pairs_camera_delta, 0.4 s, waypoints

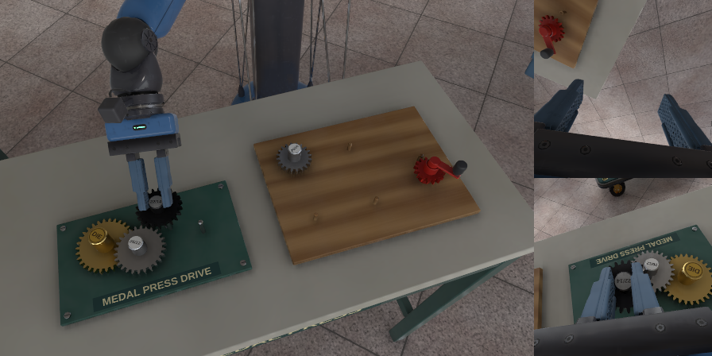R -166 32 603, 12 98 14, -99 13 -7, 23. L 435 -179 603, 5 64 77, 83 -46 33, 94. Camera 637, -1 -53 -85

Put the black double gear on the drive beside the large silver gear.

R: position x=+1 y=+1 z=+4 rotation rx=+0.5 ry=-0.1 rz=+0.0 grip=-23 | L: position x=+0 y=+0 z=+0
